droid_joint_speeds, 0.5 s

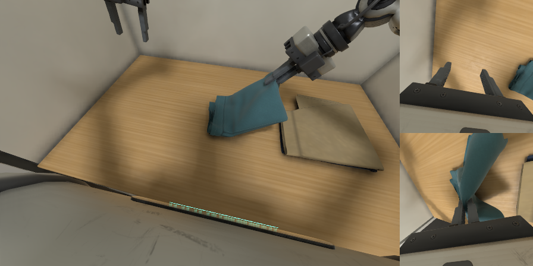R joints 96 47 -92 94 -64 69 45, 482 -122 165, 2 52 -85, -3 -85 -52, 8. L joints 110 41 -96 72 -87 107 -149, 523 305 241, -1 17 -98, 1 -98 -17, 69. Torso joints 354. Base. Head 12 57. Camera 109 14 413, 53 11 -84, 20 -98 0

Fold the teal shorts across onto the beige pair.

[0.09, 0.24, -0.03, -0.04, 0.15, 0.16, -0.28, 0.95, 0.01, 0.00, 0.00, -0.01, 0.00, 0.01, -0.01, 0.38, -0.004, 0.000, 0.000, 0.000, 0.00, 0.00]
